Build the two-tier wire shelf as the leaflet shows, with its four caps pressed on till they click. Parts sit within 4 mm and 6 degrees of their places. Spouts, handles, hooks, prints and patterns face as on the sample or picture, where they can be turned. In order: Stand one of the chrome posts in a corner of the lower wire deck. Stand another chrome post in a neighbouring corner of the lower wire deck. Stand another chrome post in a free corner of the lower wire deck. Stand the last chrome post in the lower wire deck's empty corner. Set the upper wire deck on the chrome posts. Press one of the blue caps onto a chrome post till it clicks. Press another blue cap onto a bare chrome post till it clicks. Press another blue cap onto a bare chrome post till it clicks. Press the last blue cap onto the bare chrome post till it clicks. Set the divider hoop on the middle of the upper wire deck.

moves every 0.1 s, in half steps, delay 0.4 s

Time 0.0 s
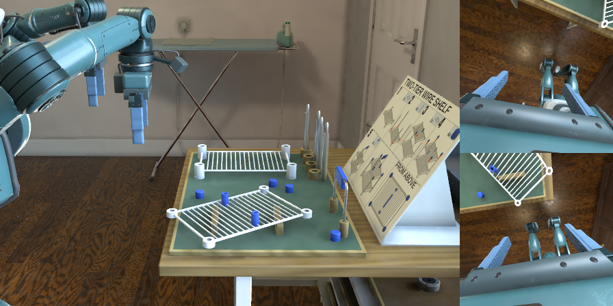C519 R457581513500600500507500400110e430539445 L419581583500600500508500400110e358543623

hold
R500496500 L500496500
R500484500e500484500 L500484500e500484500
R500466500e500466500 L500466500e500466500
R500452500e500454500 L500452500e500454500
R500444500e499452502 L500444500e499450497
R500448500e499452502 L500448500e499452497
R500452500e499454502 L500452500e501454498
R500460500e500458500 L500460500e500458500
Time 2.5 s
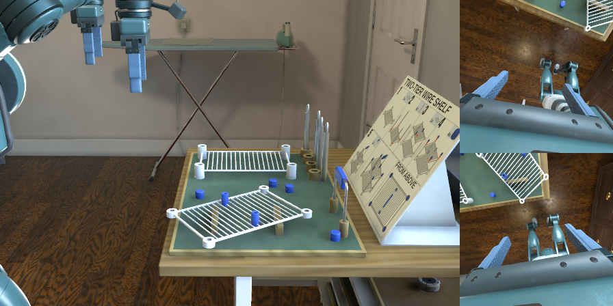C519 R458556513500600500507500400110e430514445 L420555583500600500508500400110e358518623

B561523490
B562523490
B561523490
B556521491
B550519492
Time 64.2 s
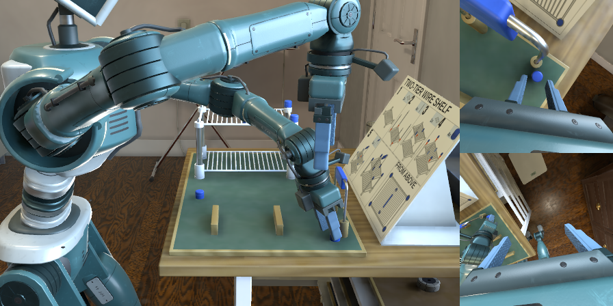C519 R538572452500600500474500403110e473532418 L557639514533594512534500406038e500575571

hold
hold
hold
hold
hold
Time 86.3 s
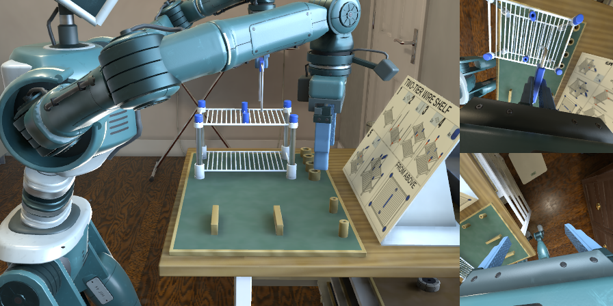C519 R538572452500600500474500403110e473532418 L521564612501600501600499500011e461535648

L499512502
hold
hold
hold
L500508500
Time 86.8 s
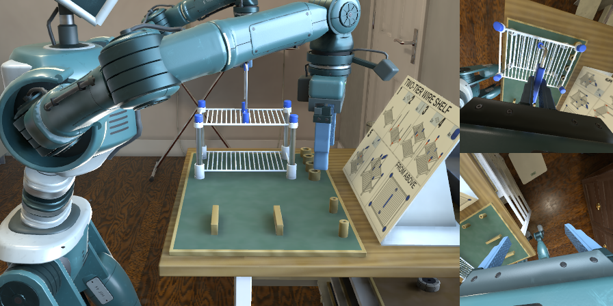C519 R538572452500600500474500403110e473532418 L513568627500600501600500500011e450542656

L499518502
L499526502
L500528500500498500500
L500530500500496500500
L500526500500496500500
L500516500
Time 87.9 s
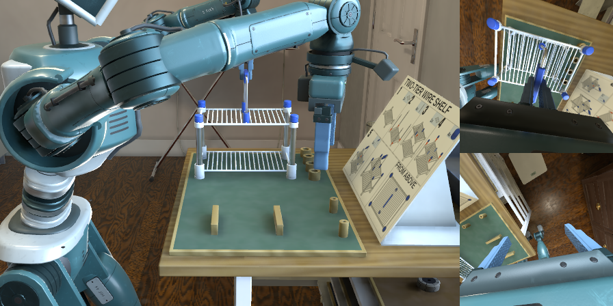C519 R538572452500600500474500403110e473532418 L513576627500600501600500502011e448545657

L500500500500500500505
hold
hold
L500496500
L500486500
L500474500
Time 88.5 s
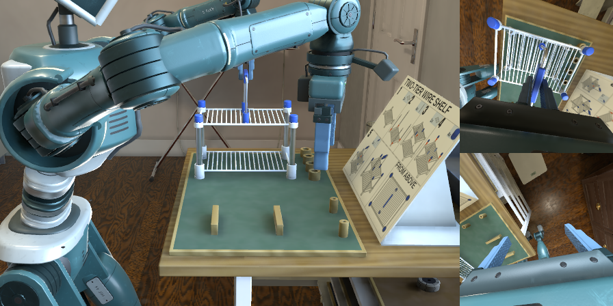C519 R538572452500600500474500403110e473532418 L513576627500600501600500502016e448545657

L500468500
L500466500500500500540
L500462506500500500540
L498458518500500500540
L495462549500500500540e487486500
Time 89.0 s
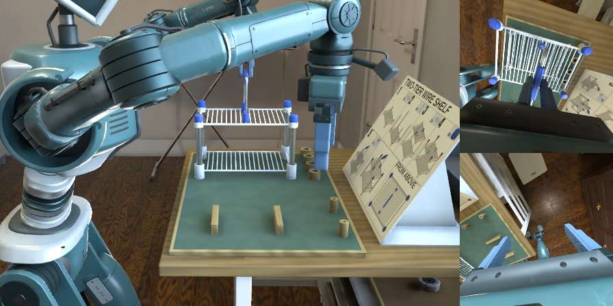C519 R538572452500600500474500403110e473532418 L513573627500600501600500503016e449544657

L490468577500500500540e472482504
L487478594500498500540e465482506
L486486596500500500533e467486504
L489494581e478490504
L492496558e489492501
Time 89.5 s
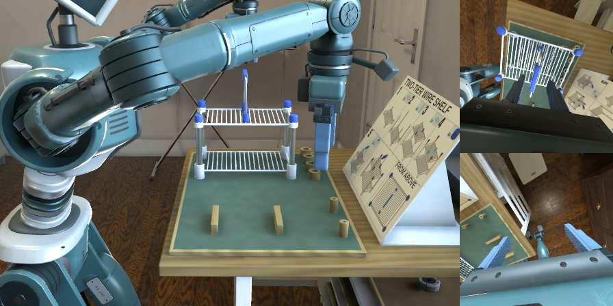C519 R538572452500600500474500403110e473532418 L513564631500600501600500502048e449541656

L497498530
hold
L500500500
hold
L500500500
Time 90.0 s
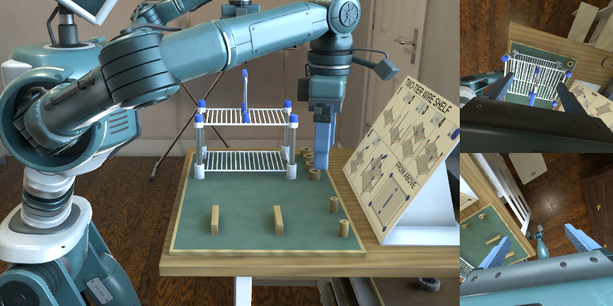C519 R538572452500600500474500403110e473532418 L509560653500600500600500503090e442538657

hold
hold
hold
hold
hold
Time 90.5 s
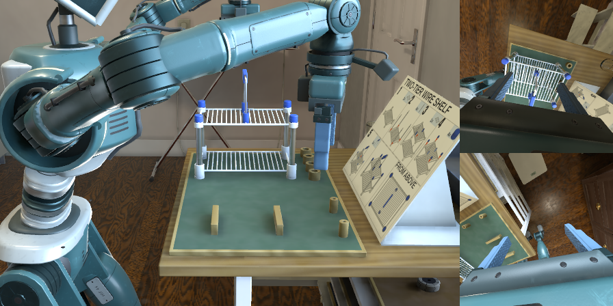C519 R538572452500600500474500403110e473532418 L509560654500600501600500503090e442538657

hold
hold
hold
hold
hold
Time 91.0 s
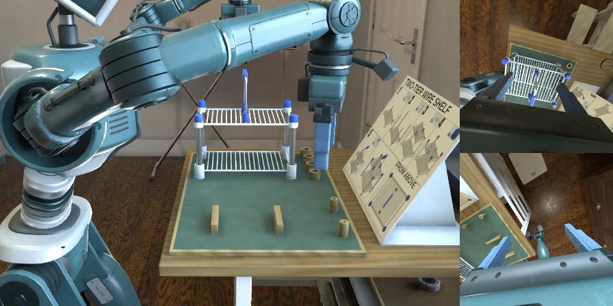C519 R538572452500600500474500403110e473532418 L509560654500600501600500503090e442538657

done
